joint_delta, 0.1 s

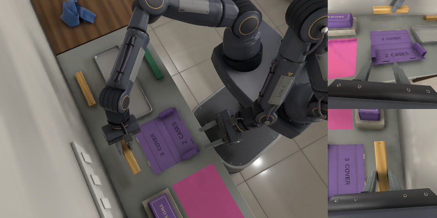R joints 22 62 51 68 -52 57 -53, 650 -112 89, 23 37 -90, 97 -18 18, 27. L joints -72 56 -50 142 -13 -43 32, 405 28 73, 70 -30 -64, -39 -92 0, 52. Torso joints 530. Base. Camera 678 135 1021, -22 -28 -93, -78 62 0

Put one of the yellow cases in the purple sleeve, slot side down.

R523455507612495480569494 L500499500500499501500500 B500500500
